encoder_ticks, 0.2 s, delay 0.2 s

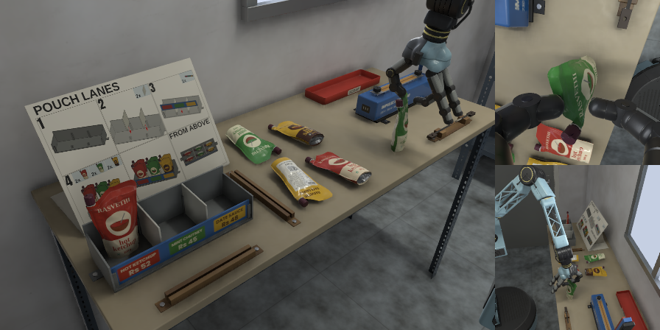R joints 15 44 -44 111 56 42 92, 509 -461 152, 14 -2 -99, -98 10 -14, 25, tips 0 -26 158, 30 124 158, 0 22 160, -30 124 158. Torso joints 580. Base. Camera 197 632 642, 52 -64 -56, -78 -63 0
2214,2546,1548,3314,2688,2531,3097,25,0,-26,158,30,124,158,0,22,160,-30,124,158,580,0,0,2048

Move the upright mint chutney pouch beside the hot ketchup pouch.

2203,2532,1532,3313,2670,2544,3113,32,0,-29,158,30,125,157,0,27,160,-30,125,157,580,0,0,2048
